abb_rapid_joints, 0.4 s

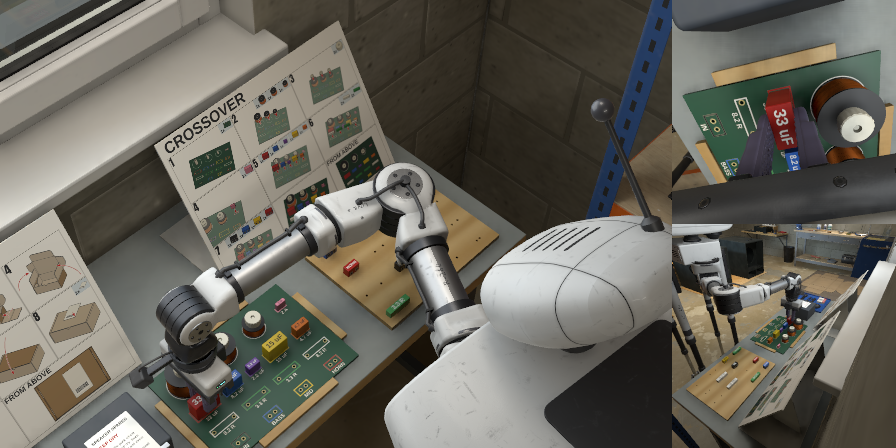R joints 27 97 -89 118 97 -87 -6, 603 233 812, 0 0 -100, 99 12 0, 21. Torso joints 518. Base. Camera -130 546 2180, 50 -39 -77, -61 -79 0
MoveAbsJ [26.6,97.5,-88.8,117.6,97.3,-87.5,-6.2], vmax, fine, tool0;
g_MoveTo 20.8;
Set_torso [517.9];
Set_base [0.0,0.0,0.0];

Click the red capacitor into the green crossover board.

MoveAbsJ [26.3,96.1,-90.5,117.4,95.5,-86.7,-6.1], vmax, fine, tool0;
g_MoveTo 0.0;
